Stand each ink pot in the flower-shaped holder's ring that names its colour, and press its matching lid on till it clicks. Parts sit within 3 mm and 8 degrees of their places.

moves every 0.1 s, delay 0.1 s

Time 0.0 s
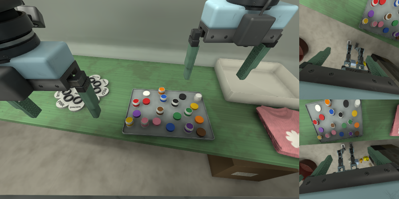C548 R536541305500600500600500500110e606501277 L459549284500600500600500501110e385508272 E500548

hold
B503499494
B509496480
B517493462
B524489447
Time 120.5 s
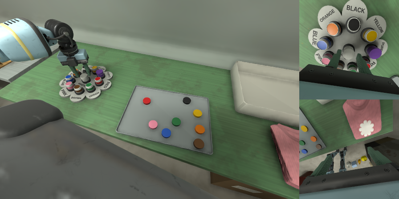C552 R600561265500600500591500458110e634521197 L413604372499600500598501520047e378543304 E525552

L531492487
L542500483
L548504480e510499510
L550505479e513498512
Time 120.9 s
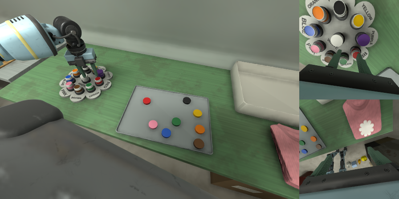C552 R600561265500600500591500458110e634521197 L425601367499600500598501520047e379543305 E525552

L550505479
L550505479
L550506479
L551504479
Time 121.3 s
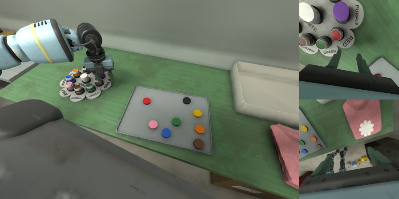C552 R600561265500600500591500458110e634521197 L449604357499600500598501520047e386543311 E525552

L550505478e528500519
L550505479
L550504479
L550504479
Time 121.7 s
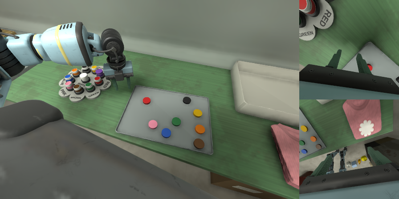C552 R600560264500600500591500458110e634521197 L470605348499600500598501520047e398543319 E525552

L547506480
L541507483
L533508486
L524509490
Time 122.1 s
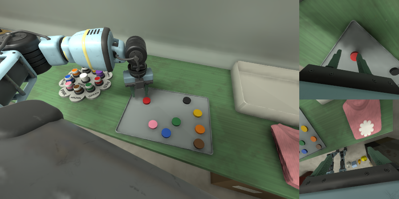C552 R600560264500600500591500458110e634521197 L488607341499600500598501520047e413545326 E525552

L515507494
L508504497e509498502
L503502499
L501500500
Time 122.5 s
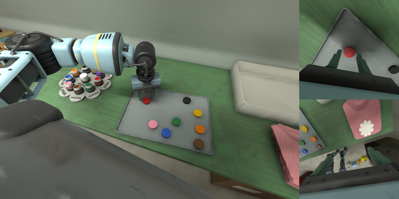C552 R600560264500600500591500458110e634521197 L495610338499600500598501520047e420546328 E525552

hold
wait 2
L500504500
L500508500
L500511500
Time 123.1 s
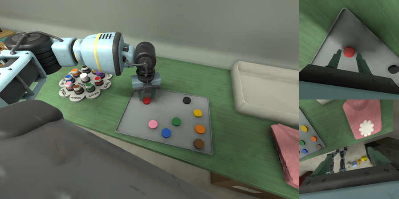C552 R600560264500600500591500458110e634521197 L496610338499600500598501520047e420546328 E525552

L500511500
L500508500
L500504500
hold
